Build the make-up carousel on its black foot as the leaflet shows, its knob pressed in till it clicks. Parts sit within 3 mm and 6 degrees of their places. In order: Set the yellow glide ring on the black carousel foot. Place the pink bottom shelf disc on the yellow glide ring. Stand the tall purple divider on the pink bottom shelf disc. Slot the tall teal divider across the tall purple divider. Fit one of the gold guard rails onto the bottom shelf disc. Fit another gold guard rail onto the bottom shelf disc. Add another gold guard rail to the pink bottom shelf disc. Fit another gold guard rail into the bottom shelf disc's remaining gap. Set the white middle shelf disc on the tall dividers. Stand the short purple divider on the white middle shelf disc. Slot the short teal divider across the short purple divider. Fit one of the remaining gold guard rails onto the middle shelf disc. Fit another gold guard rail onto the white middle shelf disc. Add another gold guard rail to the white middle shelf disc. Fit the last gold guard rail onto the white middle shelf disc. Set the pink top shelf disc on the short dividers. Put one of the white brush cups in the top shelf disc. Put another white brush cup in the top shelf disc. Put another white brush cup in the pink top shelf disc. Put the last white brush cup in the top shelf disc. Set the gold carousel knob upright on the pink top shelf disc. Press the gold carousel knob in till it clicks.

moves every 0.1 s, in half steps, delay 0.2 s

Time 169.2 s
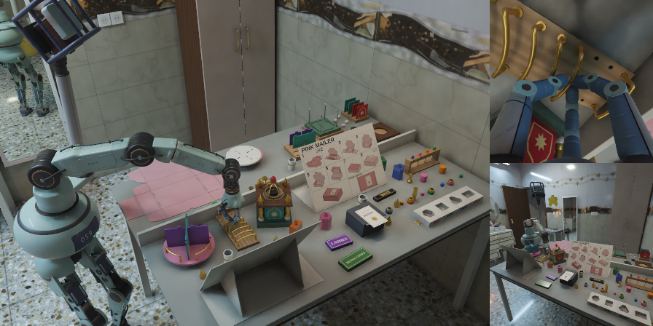C533 R479803596500600500456500590005t500487646i509506645m493505646e397711592

hold
hold
R500474500
R500442500
R500412500
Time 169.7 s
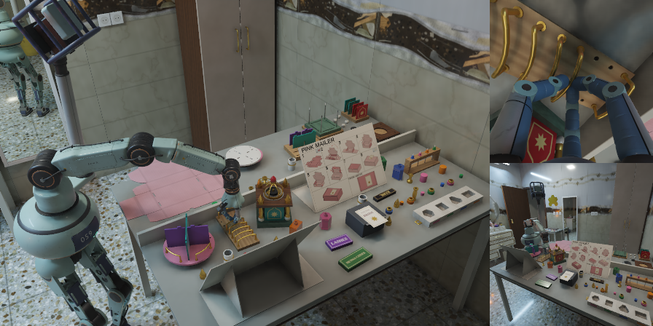C533 R479803596500600500456500590003t500488646i507505644m494505645e397711592

R497394498500498500500
R482384495500494500500
R461384492498490499500
R431406484498486499500
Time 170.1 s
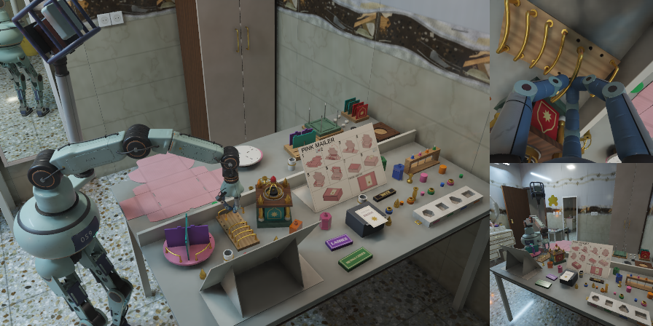C533 R479786596501600500456501590003t500488646i507505644m494505645e395700592

R405428477498482499500
R385456472497480498500
R378480473497478498500
R376494472496478500500
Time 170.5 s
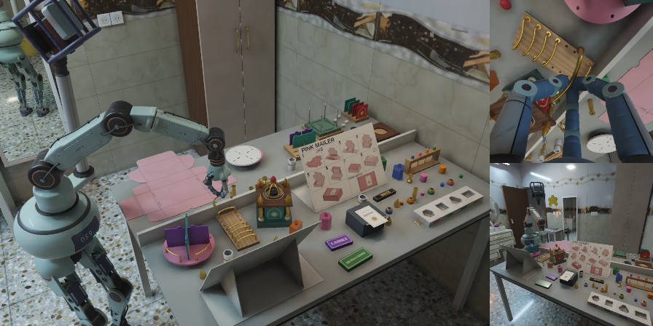C533 R465765592503600499447503585003t500488646i507505644m494505645e381673589

R383500471496478500500
R393508475497480501500
R403514478497484501500
R421518481497486501500
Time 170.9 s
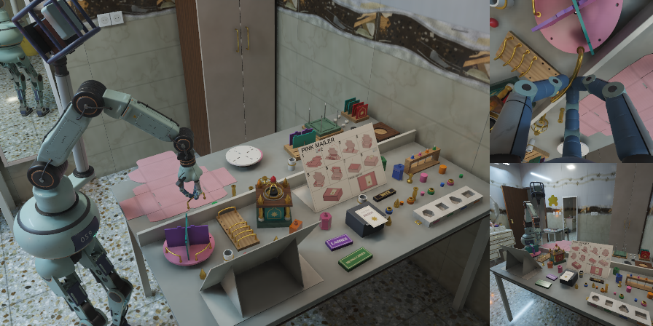C533 R438762585506600496434507575003t500488646i507505644m494505645e362653586

R435520485497488501500
R450520488497492501500
R461516492499494502500
R481508496500496500500
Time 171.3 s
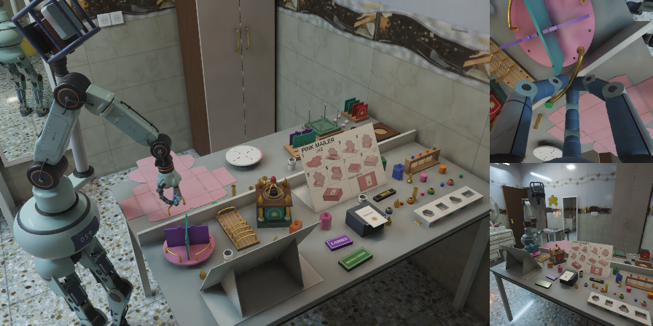C533 R420766581507600495426508567003t500488646i507505644m494505645e351646585

hold
R500500500
hold
R500504500499500502500
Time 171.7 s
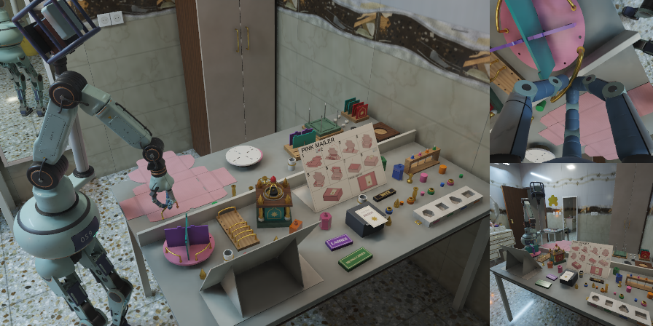C533 R415768580507600495424509564003t500488646i507505644m494505645e349645584

R503522499497500501500
R504544500493500501500
R502558501
R500566500
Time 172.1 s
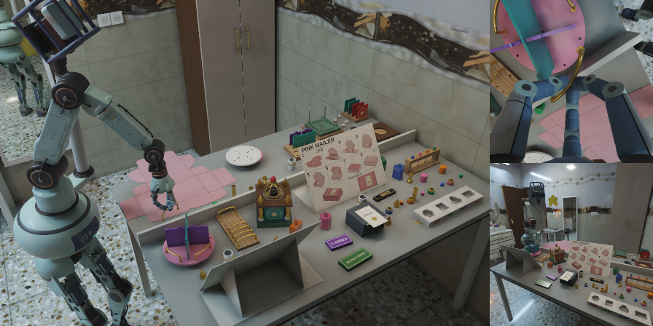C533 R415772579507600493424510564003t500488646i507505644m494505645e351646584

R500566500
R500566500498500499500
R500558500
R500548500
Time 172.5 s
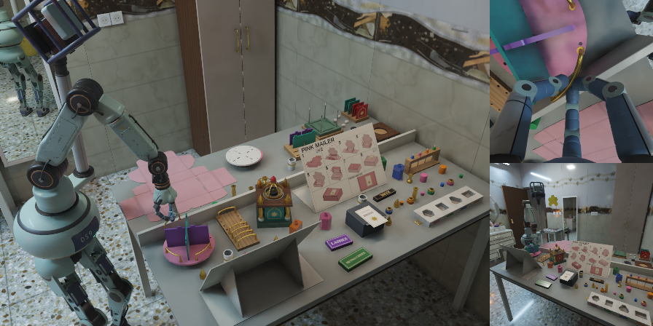C533 R415786580506599491424510564003t500488646i507505644m494505645e360652585

R500536500
R500524500
R498512499
hold
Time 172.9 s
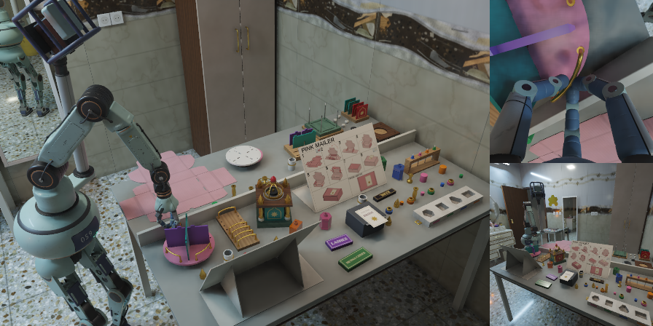C533 R415796580506599491424511564003t500488646i507505644m494505645e368658585

hold
hold
R502500501501500498500
R503502502503502499500
R502502501503502499500
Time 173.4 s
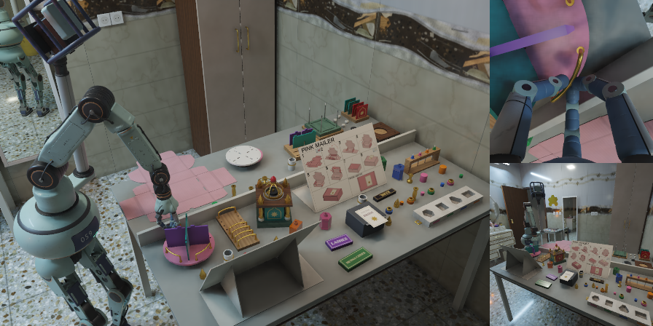C533 R415797579507599491424511564003t500488646i507505644m494505645e369659584

R500500500
hold
hold
hold
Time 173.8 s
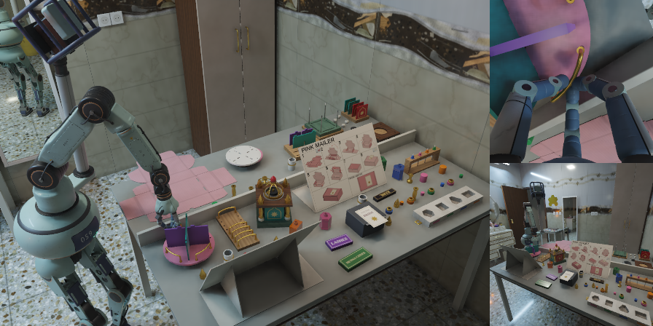C533 R416797580507599492424511564003t500488646i507505644m494505645e369659584

R500502500
R500506500
R500508500
R500508500
R500506500
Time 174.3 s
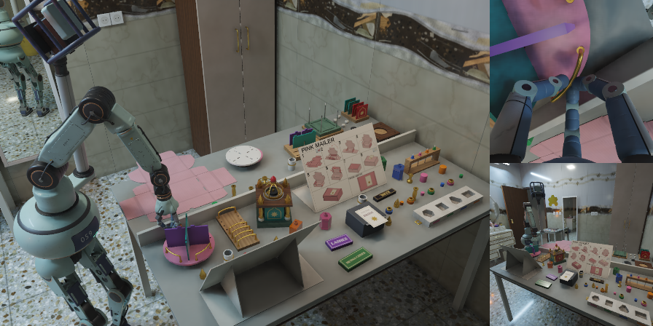C533 R416798580507599492424511564003t500488646i507505644m494505645e369659584

R500506500
R500508500
R500508500
hold
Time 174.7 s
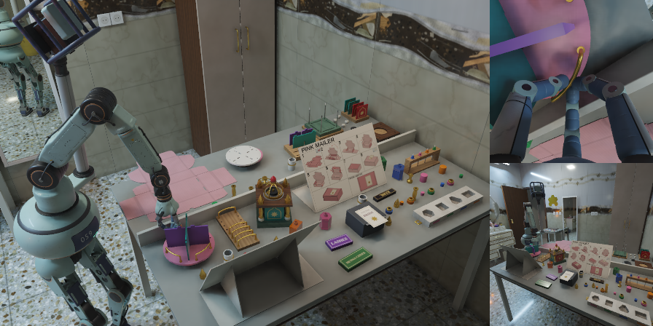C533 R416799580507599492424511564003t500488646i507505644m494505645e370660584

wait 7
Rt500504498i497498498m504497497
Rt500499500i499500500m501500500
Rt500498500i502501500m498501500
Rt500497500i503501500m497502500
hold
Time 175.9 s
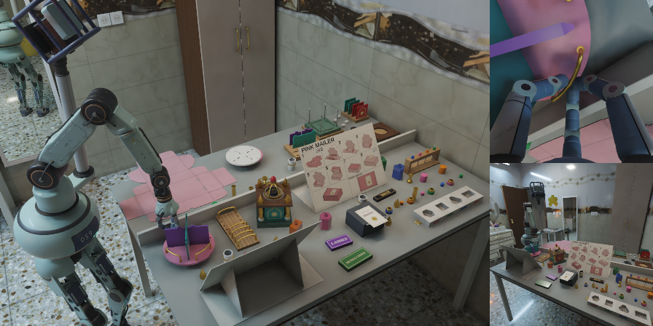C533 R416800580507599492424511564005t500486646i507506645m494506645e371661584

Rm498501500
Ri502501501m496501501
Rm496502501
R499500502m495502501
hold
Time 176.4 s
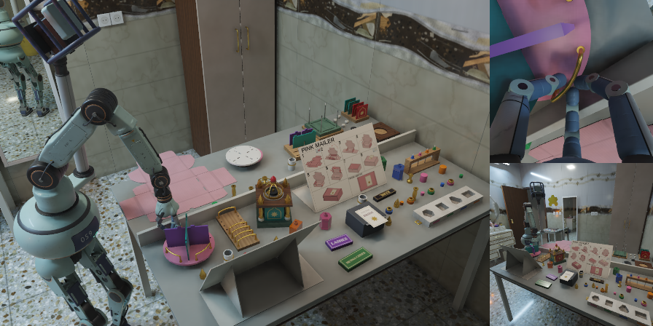C533 R416800580507599492424511564011t500484646i510507645m490507645e371661584

R498500503m496503501
Rm496504501
Rm495505501
Rm495505502
Rm495506503
R499488502
R500462500m494507503
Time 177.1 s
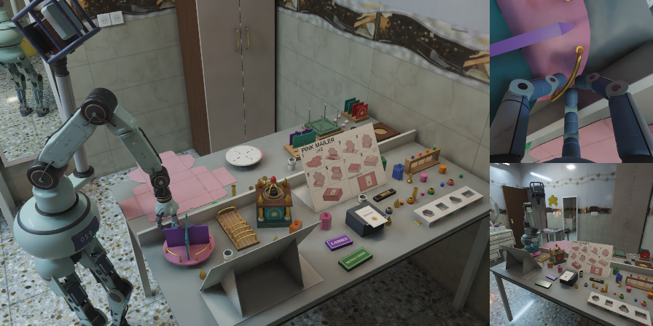C533 R415800580507599492424511565012t500484646i511507645m489506644e371661584

R500434500
R503408499i502501500m500499500
R521400503498502499500i503501501
R552410509498508499500t500499500m502497499
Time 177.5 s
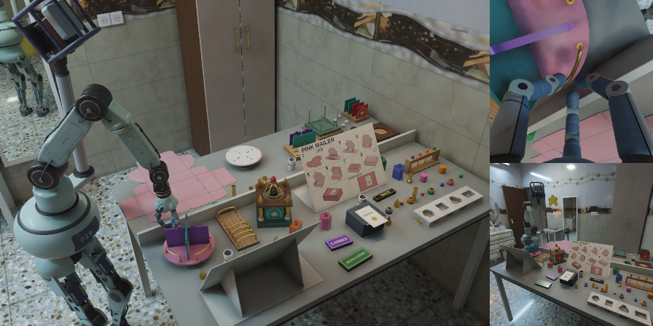C533 R415792580508599492424511564017t500484646i511507645m484512647e365656584

R586432514497516498500m501498500
R610464516495520497500i501500501
R619490516493520496500
R623498518493522496500
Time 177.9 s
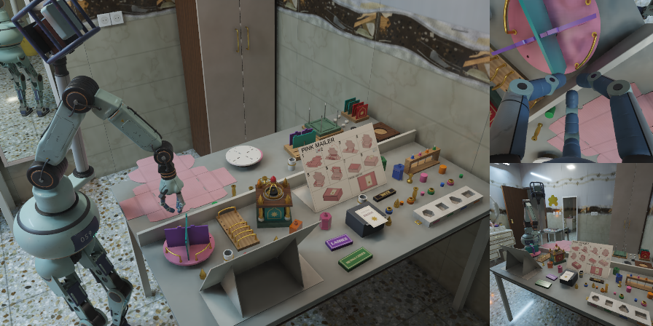C533 R426773582508599490429513569017t500483646i514508646m486509646e358650586

R623506518494522494500
R617514517495520493500
R603526516495518493500
R592538515495516493500
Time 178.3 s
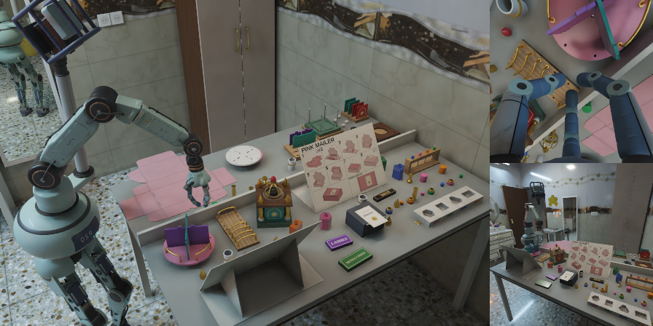C533 R453771586508598484441518579018t500483646i514508647m486509647e374664590

R576544512497512494500
R561542509496510495500
R550536505497508496500
R538528505498506495500
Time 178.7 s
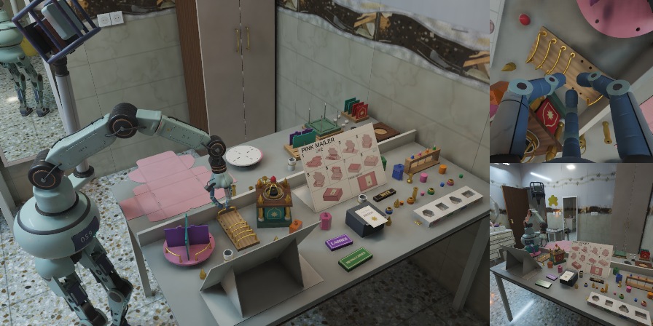C533 R473778589510597480452522585018t500483646i514508647m486509647e387683594

R523520504497504496500
R511508501499502497500
hold
hold
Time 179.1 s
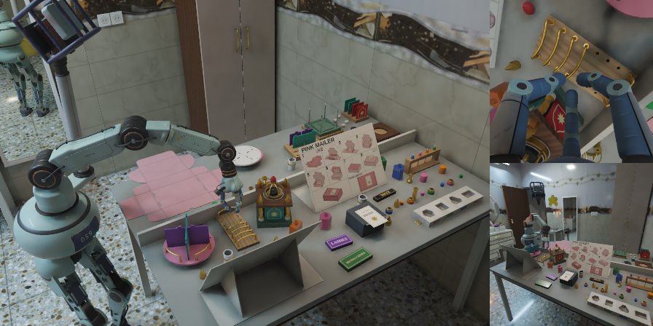C533 R481785590510597477457525587018t500483646i514508647m486509647e393696596

hold
R500520500
R500540500
R500552500
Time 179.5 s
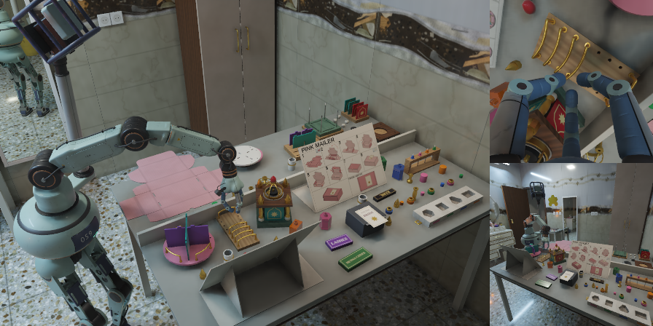C533 R482785590511597478458525587018t500483646i514508647m486509647e393696596

R498554499
R498552499
R501542498
R501534498
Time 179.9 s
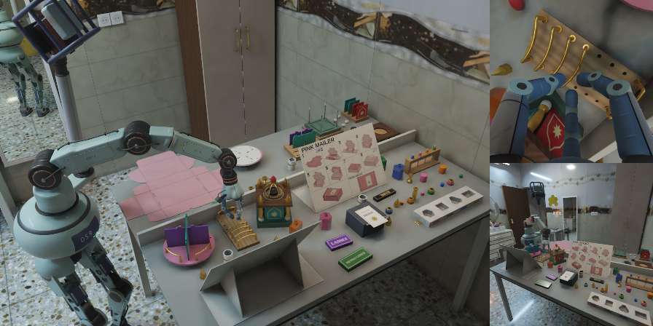C533 R481795590511597478457525587018t500483646i514508647m486509647e395701596

R501524498
R498514499
hold
hold
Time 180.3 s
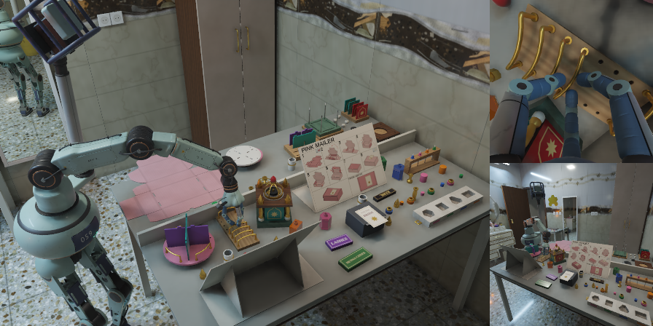C533 R482803590511597478457525587018t500483646i514508647m486509647e396706596

hold
Rt500504501i495497500m504497500
hold
Rt500505500i495497500m505497500
Rt500506500i495497500m505497500
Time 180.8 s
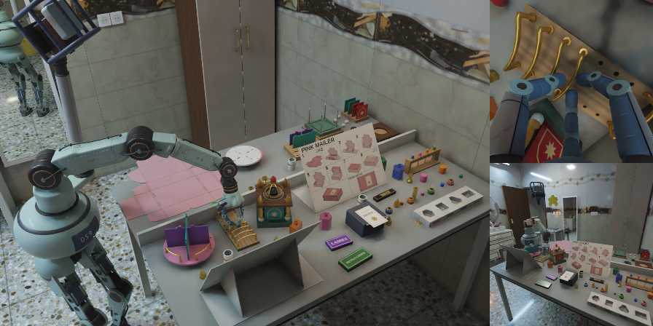C533 R481803590511597478457525587016t500484647i514508647m486508647e396706596

Rt500501499i499499499m505497499
Rm506496499
Rt500505498i496497498m503497498
Rt500509497i493495497m505496497
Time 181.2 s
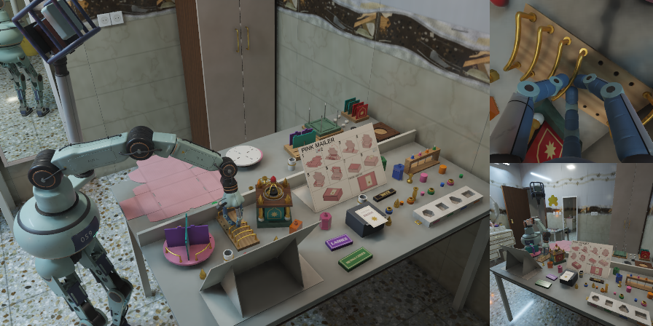C533 R481803590511597478457525587007t500487648i509506648m491506648e396706596

Rt500512495i489493494m508494494
Rt500512494i489492493m510492493
hold
Rt500511495i491492495m509492494
